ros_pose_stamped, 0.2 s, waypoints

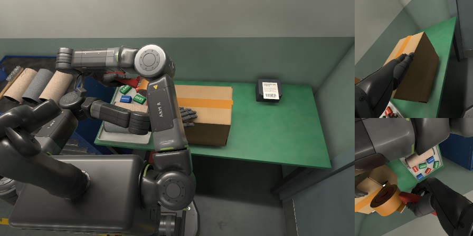R 447 3 386, 32 -87 -38, 24 46 -86, 16, tips 20 30 124, 22 62 125, 5 59 125, -11 36 108, -15 25 84. L 296 -189 210, 6 -8 -100, -61 78 -10, 30, tips 56 -104 75, 27 -143 96, 5 -154 101, -17 -145 98, -39 -123 85. Base. Camera -99 -290 945, 53 12 -84, 3 -99 -12
right_pose: {position: {x: 0.4472, y: 0.0031, z: 0.3861}, orientation: {x: 0.016, y: 0.830, z: -0.519, w: 0.202}}
right_gripper: {position: 0.0156}
right_thumb: {thumb_x: 0.0201, thumb_y: 0.0297, thumb_z: 0.1239}
right_index: {index_x: 0.0218, index_y: 0.0616, index_z: 0.1250}
right_middle: {middle_x: 0.0047, middle_y: 0.0589, middle_z: 0.1247}
right_ring: {ring_x: -0.0106, ring_y: 0.0365, ring_z: 0.1080}
right_little: {little_x: -0.0155, little_y: 0.0246, little_z: 0.0844}
left_pose: {position: {x: 0.2955, y: -0.1888, z: 0.2100}, orientation: {x: -0.327, y: 0.944, z: -0.047, w: 0.016}}
left_gripper: {position: 0.0298}
left_thumb: {thumb_x: 0.0555, thumb_y: -0.1038, thumb_z: 0.0748}
left_index: {index_x: 0.0266, index_y: -0.1432, index_z: 0.0964}
left_middle: {middle_x: 0.0046, middle_y: -0.1539, middle_z: 0.1013}
left_ring: {ring_x: -0.0175, ring_y: -0.1446, ring_z: 0.0978}
left_little: {little_x: -0.0395, little_y: -0.1228, little_z: 0.0851}
base: {forward: 0.0000, left: 0.0000, turn_left: 0.000}

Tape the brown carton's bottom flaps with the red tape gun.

right_pose: {position: {x: 0.4506, y: 0.0034, z: 0.3844}, orientation: {x: -0.013, y: 0.823, z: -0.536, w: 0.187}}
right_gripper: {position: 0.0016}
right_thumb: {thumb_x: 0.0150, thumb_y: 0.0652, thumb_z: 0.1070}
right_index: {index_x: 0.0200, index_y: 0.0392, index_z: 0.1159}
right_middle: {middle_x: 0.0049, middle_y: 0.0497, middle_z: 0.1208}
right_ring: {ring_x: -0.0108, ring_y: 0.0355, ring_z: 0.1072}
right_little: {little_x: -0.0110, little_y: 0.0235, little_z: 0.0798}
left_pose: {position: {x: 0.2950, y: -0.1871, z: 0.2025}, orientation: {x: -0.331, y: 0.943, z: -0.026, w: 0.008}}
left_gripper: {position: 0.0150}
left_thumb: {thumb_x: 0.0553, thumb_y: -0.1039, thumb_z: 0.0747}
left_index: {index_x: 0.0264, index_y: -0.1434, index_z: 0.0966}
left_middle: {middle_x: 0.0040, middle_y: -0.1366, middle_z: 0.1174}
left_ring: {ring_x: -0.0180, ring_y: -0.1439, ring_z: 0.0987}
left_little: {little_x: -0.0394, little_y: -0.1228, little_z: 0.0852}
base: {forward: -0.0002, left: -0.0003, turn_left: 0.000}
